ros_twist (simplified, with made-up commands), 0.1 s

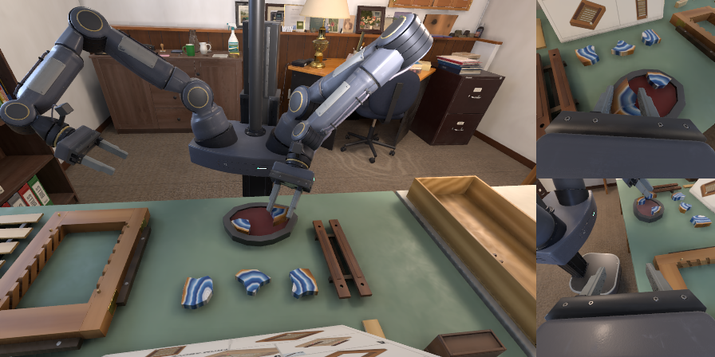R 396 -317 919, -13 82 -55, 99 16 1, 72. L 448 146 860, 77 -24 -59, -29 -96 0, 44. Base. Camera 930 161 1308, -81 -8 -59, -13 99 4

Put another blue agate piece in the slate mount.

right_twist: {linear: {x: 0.000, y: 0.000, z: 0.000}, angular: {x: 0.00, y: 0.00, z: 0.00}}
right_gripper: {position: 0.072}
left_twist: {linear: {x: 0.022, y: -0.011, z: -0.004}, angular: {x: 0.00, y: 0.00, z: 0.00}}
left_gripper: {position: 0.034}
cmd_vel: {linear: {x: 0.000, y: 0.000}, angular: {z: 0.00}}
